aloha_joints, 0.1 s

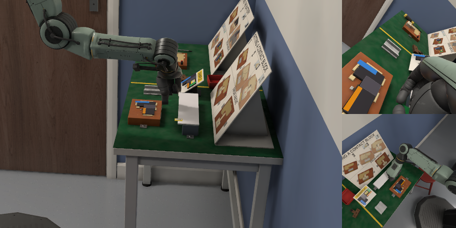R joints 25 18 73 39 -89 -94, 581 -95 65, 8 0 -100, 39 92 3, 0, tips 22 43 128, 25 66 130, 8 53 88, -13 48 78. Torso joints 787. Base. Camera 30 -1814 861, 29 86 -42, 96 -29 5
[0.445, 0.310, 1.270, 0.681, -1.545, -1.645, 0.00, 0.022, 0.043, 0.128, 0.025, 0.066, 0.130, 0.008, 0.053, 0.088, -0.013, 0.048, 0.078, 0.787, 0.000, 0.000, 0.000]

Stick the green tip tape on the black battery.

[0.482, 0.268, 1.314, 0.676, -1.622, -1.631, 0.00, 0.022, 0.043, 0.128, 0.025, 0.066, 0.130, 0.008, 0.053, 0.088, -0.013, 0.048, 0.078, 0.787, 0.000, 0.000, 0.000]
